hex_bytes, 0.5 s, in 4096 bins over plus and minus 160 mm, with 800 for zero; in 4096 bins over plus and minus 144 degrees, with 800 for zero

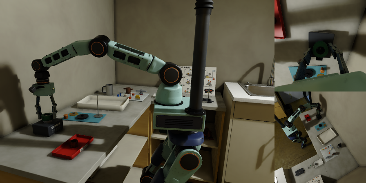R -505 394 1009, 1 100 0, -100 1 -3, 68. Camera 494, 0 24 97, 100 -1 0

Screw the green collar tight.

7FE8068028007FA48182B
